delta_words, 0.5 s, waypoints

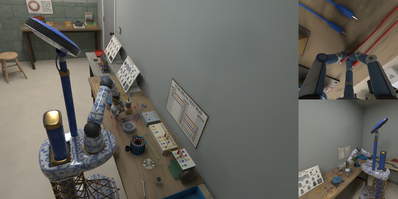R -180 1278 1425, 0 100 1, -88 1 -47, 5, tips 0 -13 143, 7 7 141, -5 7 141. Base. Camera 1302, 7 59 80, 99 -11 0

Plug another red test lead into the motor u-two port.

R up 30 tipaway 0 close 5t500514493i487490491m511490491 B500500500
